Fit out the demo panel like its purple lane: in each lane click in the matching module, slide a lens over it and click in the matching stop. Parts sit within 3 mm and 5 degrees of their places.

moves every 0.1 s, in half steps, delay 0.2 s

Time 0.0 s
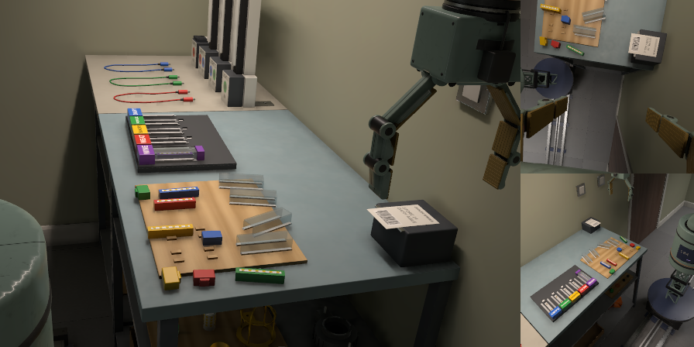C525 R570585426500600500595500532176e501408403

hold
R500504500
R500514500e500514500
R500528500e500530500
R498542501e500542500
R500552500e504546502
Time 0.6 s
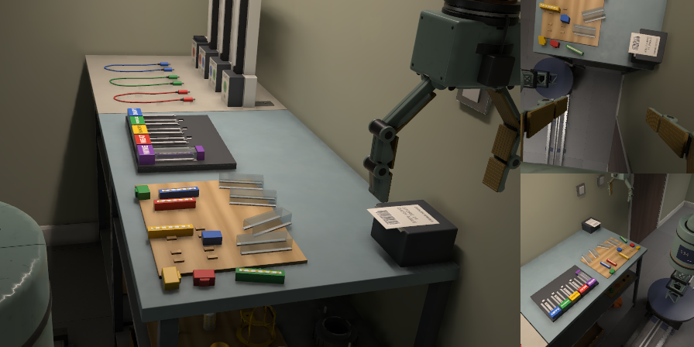C525 R570588426500600500595500532176e501411403

R500554500e506548503
R500548500e503544501
R500540500e499542498
R500540500e497542499
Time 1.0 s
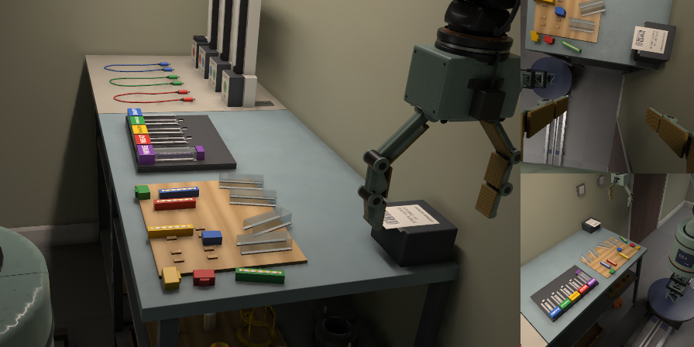C525 R570599426500600500595500532176e503421403

R500540500e497542499
R500544500e500542500
R500542500e500542500
R500540500e497542499
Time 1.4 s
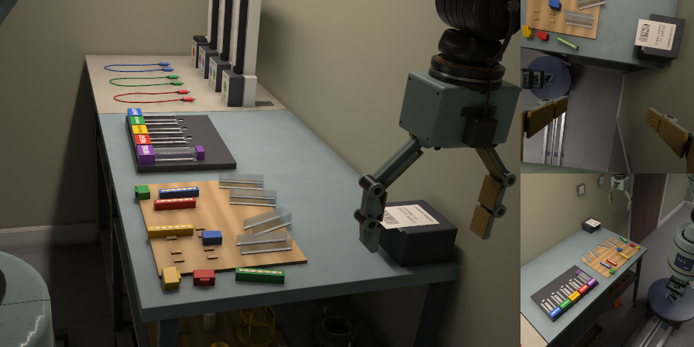C525 R570608426500600500595500532176e502430403

R500540500e497542499
R500540500e497542499
R500536500e495540499
R500520500e492526498
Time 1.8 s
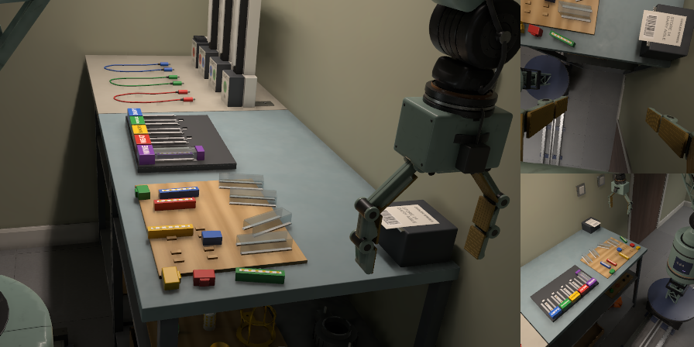C525 R570617426500600500595500532176e502439403

R500506500
hold
hold
hold
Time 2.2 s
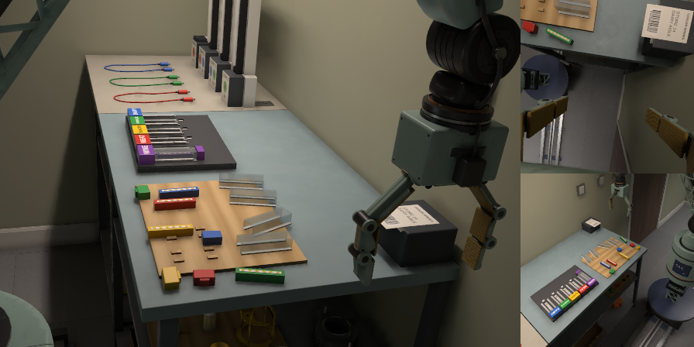C525 R570619426500600500595500532176e501442403

hold
R486496512500502500500
R470492528500506500500
R449490548500514500500
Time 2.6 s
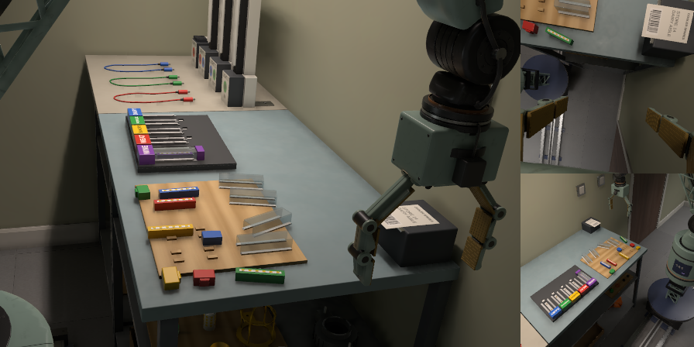C525 R569619427500600500595500532176e500441403

R437494559500524500500
R425498570500530500500
R422502574501534502500
R421506575501536502500
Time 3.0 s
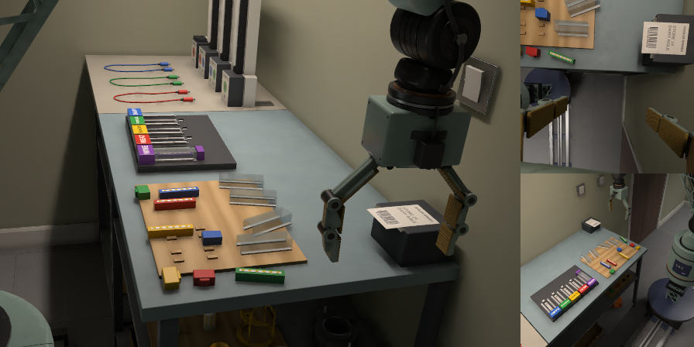C525 R557617439501600499599499516176e492438410

R420506573502536503460
R418504574504536502460
R422506574504536502460
R421508572502538503460
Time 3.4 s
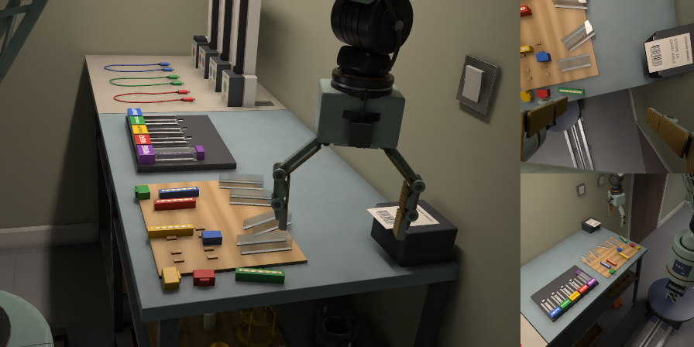C525 R540618455502600499599498489172e483436419

R422510574502538503460
R421510572505536504460
R421508572505536504460
R423510571504536502460
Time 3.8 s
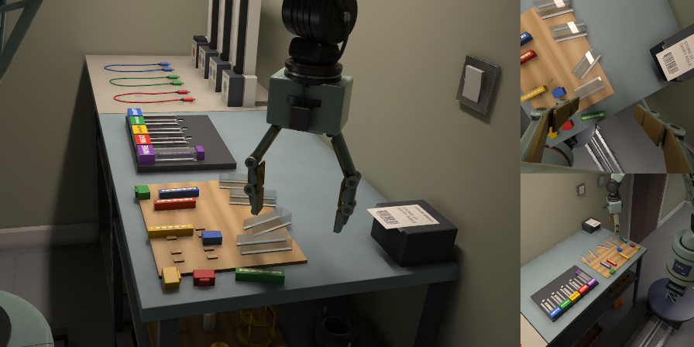C525 R524620470502600499592498462123e475436429

R422510574504538502460
R422512574504538502460
R422512574503538505460
R421512575503536505471
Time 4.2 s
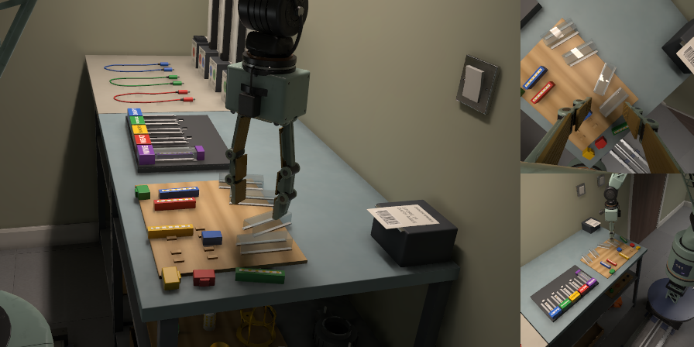C525 R508622485502600499578498438065e467437439

R422512574505536504500
R421514575504536502500
R421516575504536502500
R421518575504536502500
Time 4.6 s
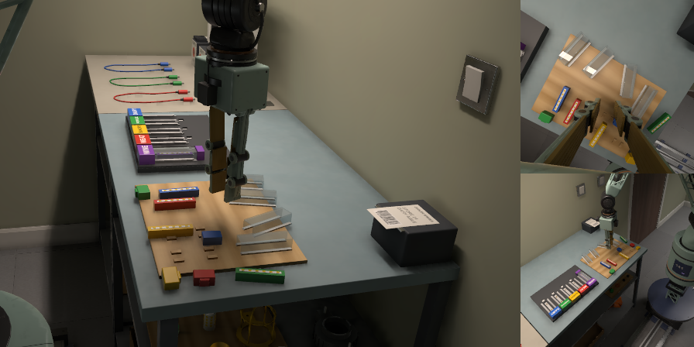C525 R491625501502600499559498419036e459439449

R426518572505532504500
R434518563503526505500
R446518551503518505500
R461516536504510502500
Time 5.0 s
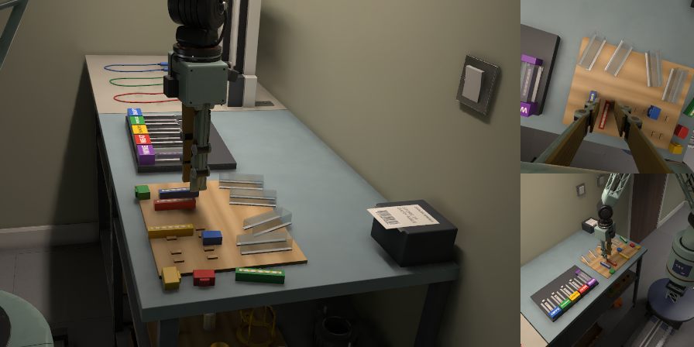C525 R476628516501600499538498408036e451443460

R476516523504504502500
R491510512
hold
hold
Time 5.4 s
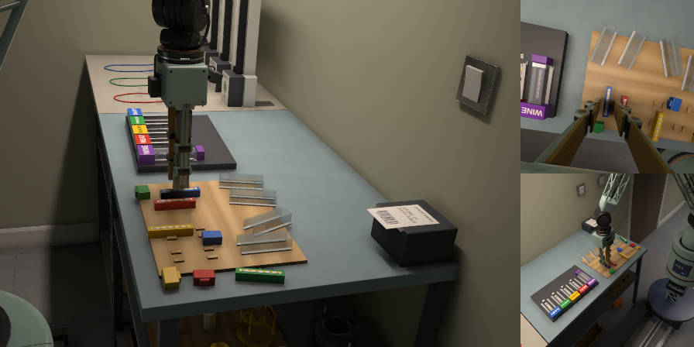C525 R470631521501600499533499406036e448446465

hold
R510484501
R524472502
R545480502
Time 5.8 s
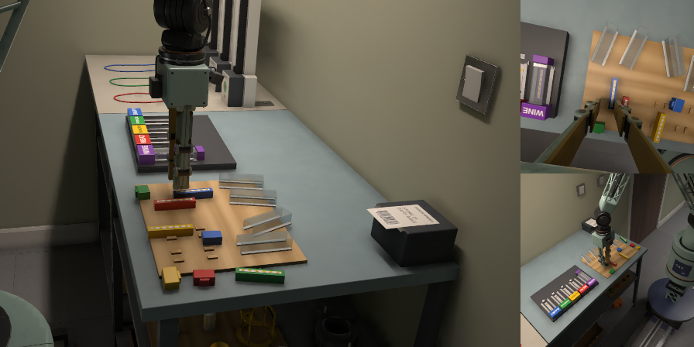C525 R471630522500600500534500406036e449445463

R555504503
R543520503
R522524502
R507516501
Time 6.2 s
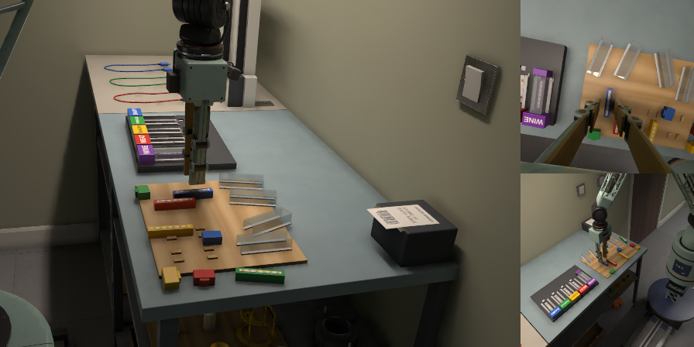C525 R480629522499600500534500406036e454446463

hold
R500500500
hold
R500498500500498500500
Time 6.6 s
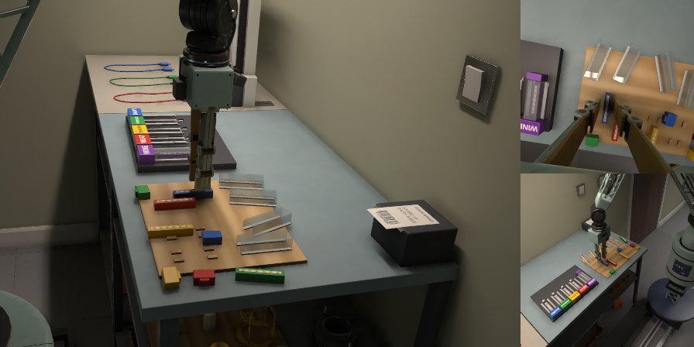C525 R481631522500600500534500406036e455447464

R497486499
R495476499500500500494
R487486494
R482504492
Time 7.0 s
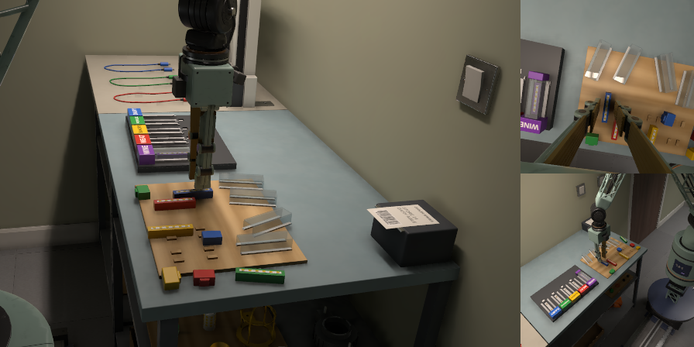C525 R481629522500600500534500406036e454446462

R486518496
R493518499
R499512498
hold
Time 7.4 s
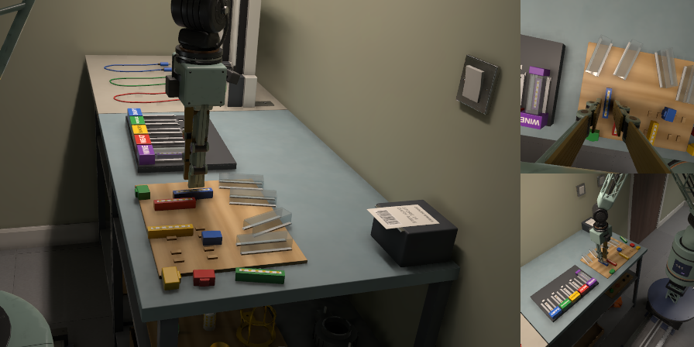C525 R478631521500600500534500406030e453446463

R500500500
hold
R500502500
R500510500
R500518500
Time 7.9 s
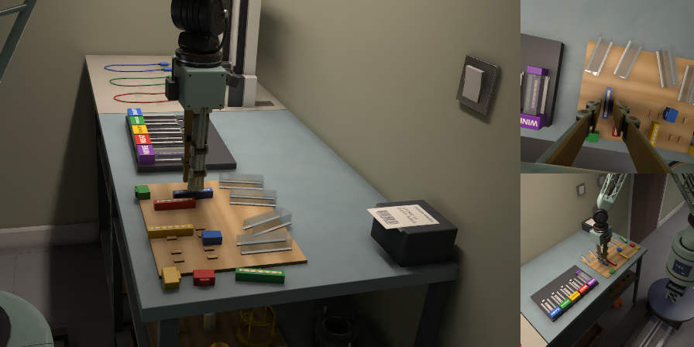C525 R478632521500600500534500406030e454447464

R501520502
R500516500
R500508500
R500504500
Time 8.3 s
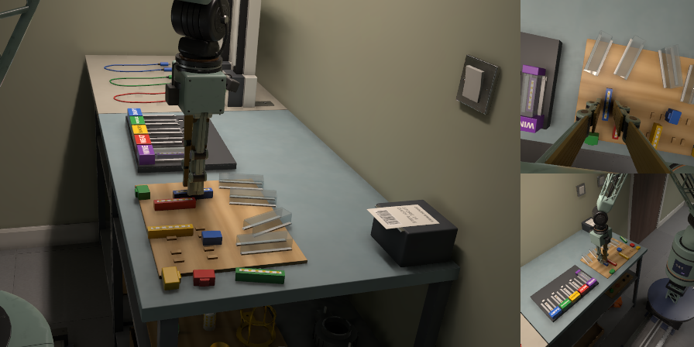C525 R478635521500600500534500406030e455449466

hold
R500502500500500500470
hold
hold
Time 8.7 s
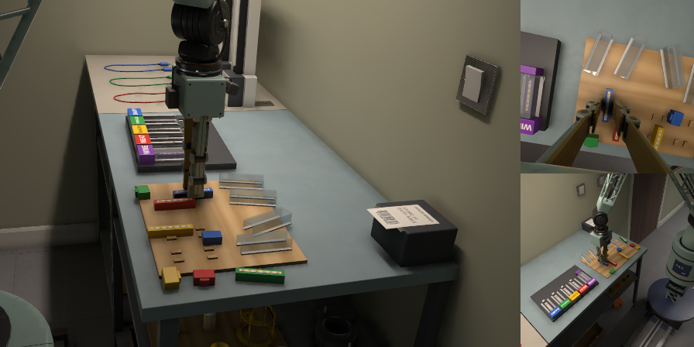C525 R478636521500600500534500406030e455449467

hold
hold
hold
hold
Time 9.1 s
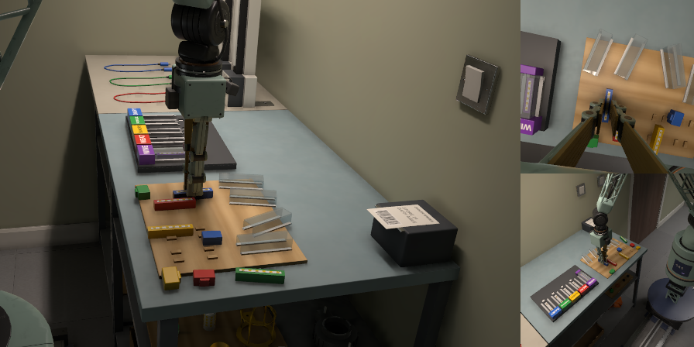C525 R478636521500600500534500406015e455449467

hold
R496482509
R493464525
R483454551
R475458577500502500500
R468464594
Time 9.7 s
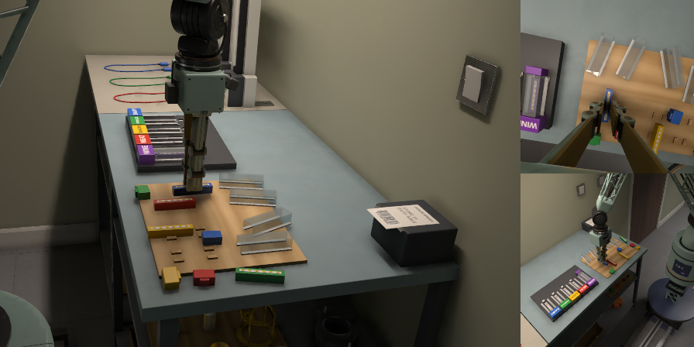C525 R477631525500600500534500406015e452447465

R466470602
R466478607503502501500
R465482608
R465486608
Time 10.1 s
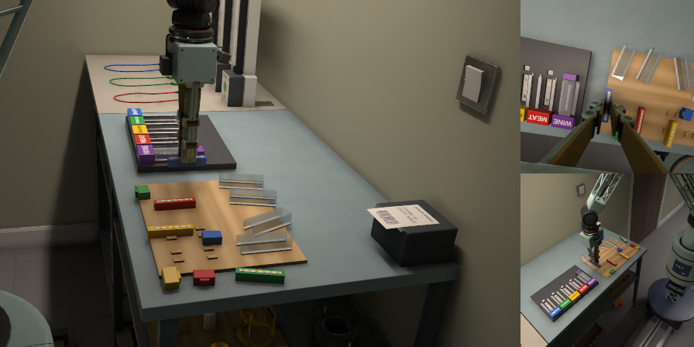C525 R470623545500600499533499406015e446451473

R465488608504502500500
R465492608
R465494608
R466496609505502501500
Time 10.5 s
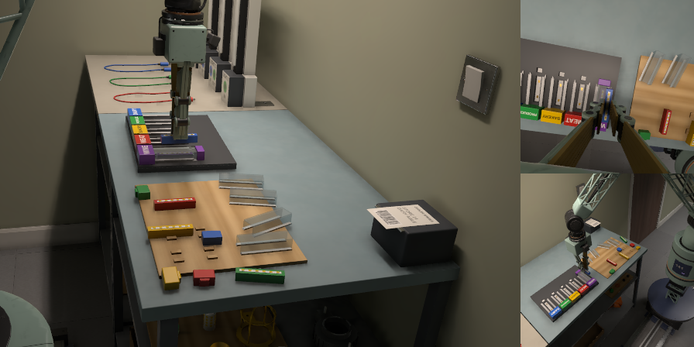C525 R463620567501600498531498405015e441460484

R465500608
R465502608505502501500
R465506608504502500500
R466508609504502500500
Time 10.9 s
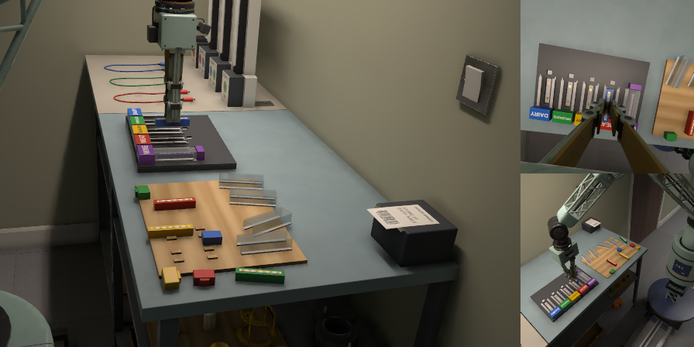C525 R456619590500600498530498405015e437472496

R465514608
R469518603505502501500
R470524597
R474530584
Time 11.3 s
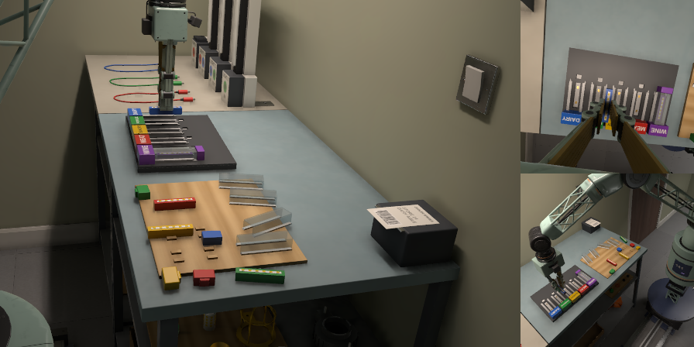C525 R449621612500600498529498404015e433489510

R479536567
R487536542
R494532522504500500500
R498518508
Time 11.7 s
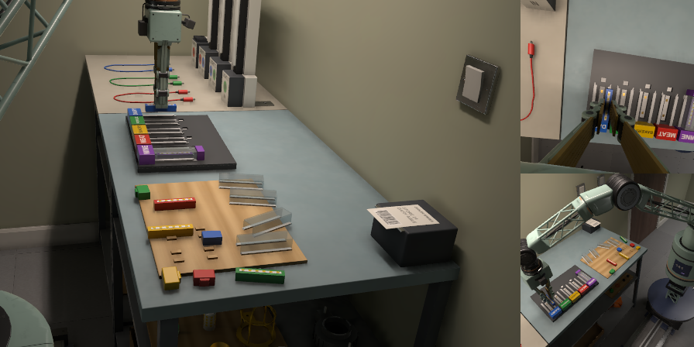C525 R444627628500600498528498404015e431505519

hold
hold
hold
R503510501
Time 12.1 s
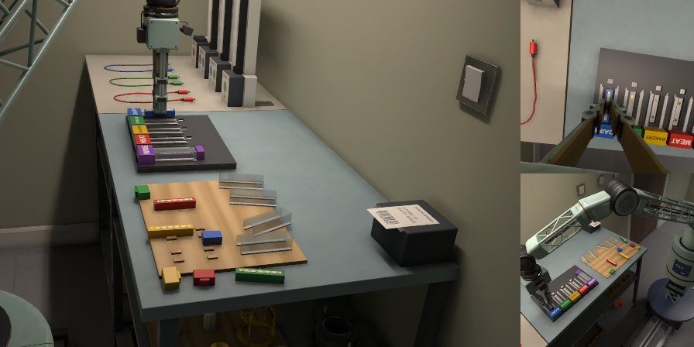C525 R443630630500600500528500404015e431506519

R503516501
R500518500
R499512498
R500508500
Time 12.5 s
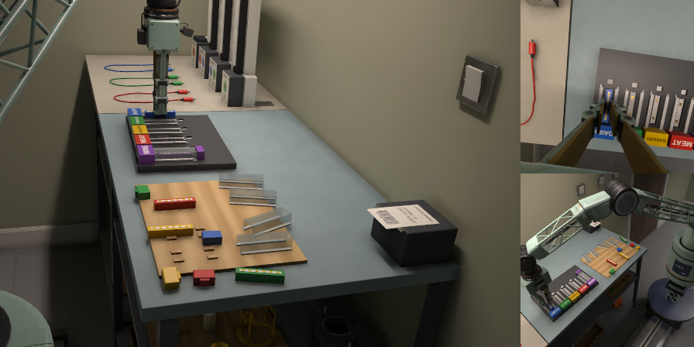C525 R444632630500600500528500404015e431507520

R500508500
hold
hold
R500512500
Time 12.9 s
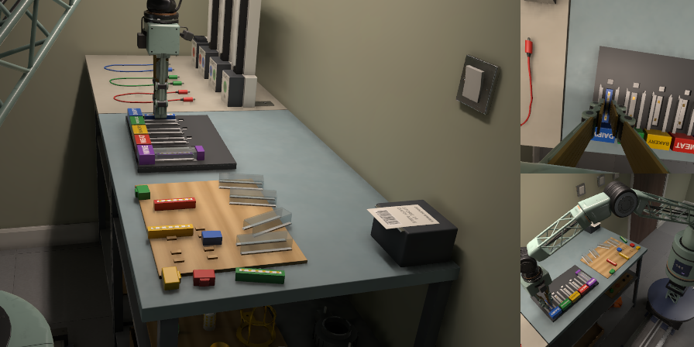C525 R443634630500600500528500404015e431507520

R500520500
R500526500
R500532500
hold
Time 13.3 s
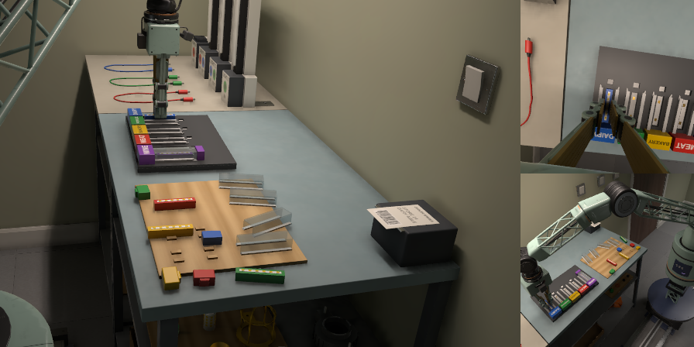C525 R443634630500600500528500404015e431508521

R502528499
R502514499
R502500499
R500496500
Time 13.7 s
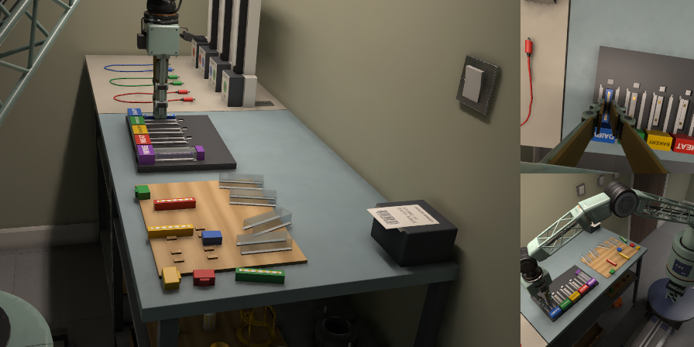C525 R443634630500600500528500404015e431508520

hold
R500498500
R502500499
R502502499
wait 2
R500502500500500500510
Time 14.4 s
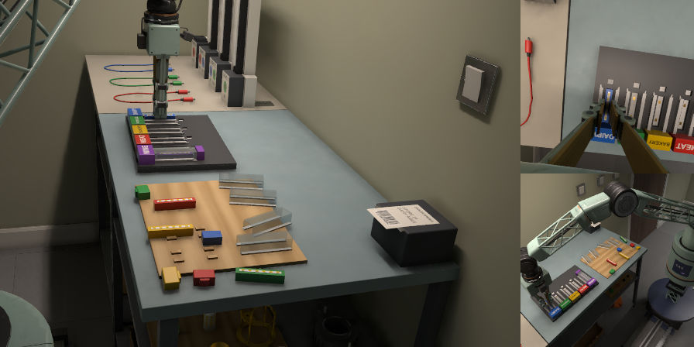C525 R443634630500600500528500404015e431508520

R500500500500500500506
hold
hold
R500500500
hold
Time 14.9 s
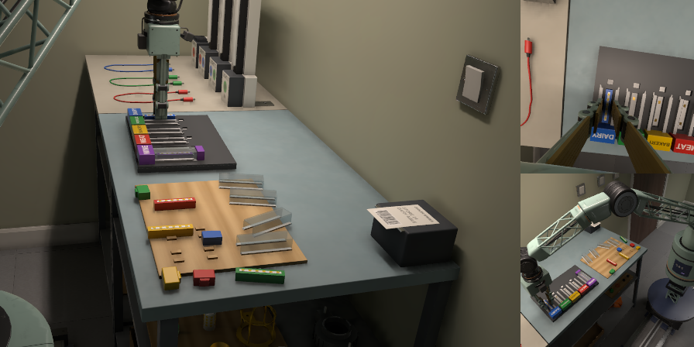C525 R443634630500600500528500404022e431508520

R500500500500500500507
hold
hold
hold
hold
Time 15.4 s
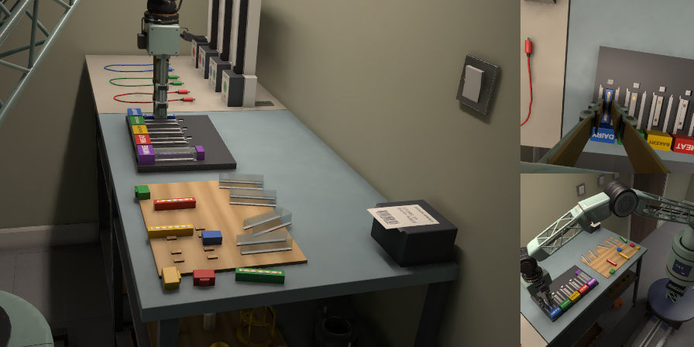C525 R443634630500600500528500404028e431508520

hold
R501494493
R503480480
R508468461500500500508
R513462438
